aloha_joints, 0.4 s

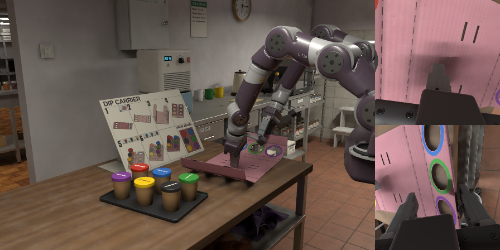R joints 18 38 17 93 50 39 -57, 509 -220 73, 20 44 -87, 1 -89 -45, 70. L joints -10 44 16 93 57 21 -40, 523 36 28, 21 -34 -92, 1 -94 35, 0. Torso joints 731. Base. Camera 18 1100 447, 54 -81 -23, -83 -55 -1
[-0.183, 0.773, 0.271, 1.615, 0.998, 0.359, -0.698, 0.00, 0.311, 0.671, 0.293, 1.618, 0.866, 0.688, -0.992, 0.74, 0.731, 0.000, 0.000, 0.000]

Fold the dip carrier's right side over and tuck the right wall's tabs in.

[-0.169, 0.785, 0.323, 1.578, 1.087, 0.363, -0.799, 0.00, 0.293, 0.722, 0.333, 1.585, 0.967, 0.688, -1.075, 0.74, 0.731, 0.000, 0.000, 0.000]
